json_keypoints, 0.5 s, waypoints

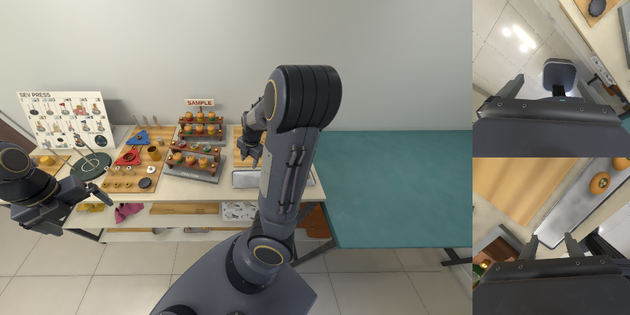R 335 -392 113, 0 1 -100, -99 -11 0, 54. L 420 148 250, 0 0 -100, 0 -100 0, 110. Base. Head -41 50. Camera 30 -51 687, 48 -42 -77, -66 -75 0
{"right": {"points": [335.5, -393.4, 233.2, 372.2, -387.9, 113.3, 298.8, -396.2, 113.2]}, "left": {"points": [420.1, 148.1, 369.6, 419.8, 83.1, 249.6, 419.8, 213.1, 249.6]}, "base": [0.0, 0.0, 0.000], "head": [-0.716, 0.874]}

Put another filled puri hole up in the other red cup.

{"right": {"points": [251.6, -474.0, 206.5, 289.0, -469.1, 86.3, 212.6, -477.7, 86.8]}, "left": {"points": [419.9, 148.0, 369.7, 419.8, 83.0, 249.7, 419.8, 213.0, 249.6]}}
